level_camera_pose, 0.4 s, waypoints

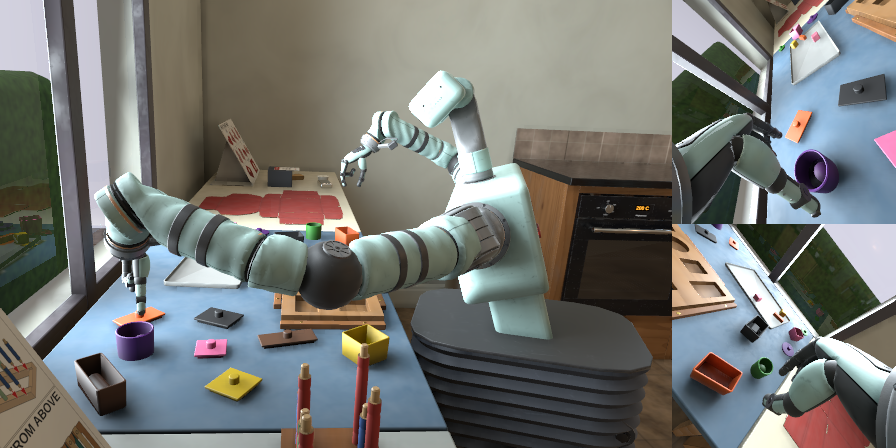R 61 275 1490, -1 100 0, -97 -1 -24, 18, tips 13 18 104, 12 61 105, 6 36 62. L -309 346 763, 0 100 0, 48 0 -88, 60, tips 13 10 103, 13 -88 104, 5 -37 62. Base. Camera 1247, 1 26 97, 100 -5 0
R515569623499600500403499476018t500500500i500500500m500500500 L423586441500600500548500412060t500500500i500500500m500500500 B500500500

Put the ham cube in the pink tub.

R515569622499600500403499476018 L429588446500600500545500411040t500485501i500515501
